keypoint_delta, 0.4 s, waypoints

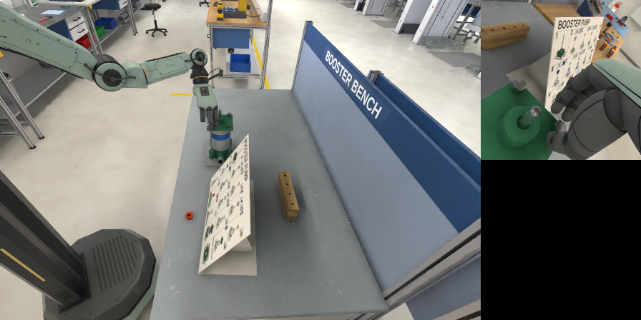R -101 592 866, 1 100 -5, 31 -5 -95, 26, tips 19 35 148, 31 80 150, 8 79 150, -13 49 79. Base. Camera 808, 3 68 73, 100 -4 0

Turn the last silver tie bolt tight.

R500492500498501504502501496t502497502i500498500m500501500r500500501 B500500500
